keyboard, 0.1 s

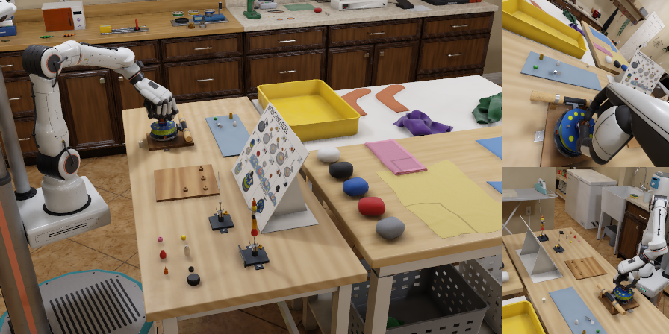R -380 904 2068, -1 100 3, 96 1 -27, 2, tips 25 50 154, 26 83 156, 9 63 89, -14 60 80, -31 59 73. Base. Camera 999, -1 48 88, 100 2 0

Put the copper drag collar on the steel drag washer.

> x2 thumb -1 -8 2 index -1 6 3
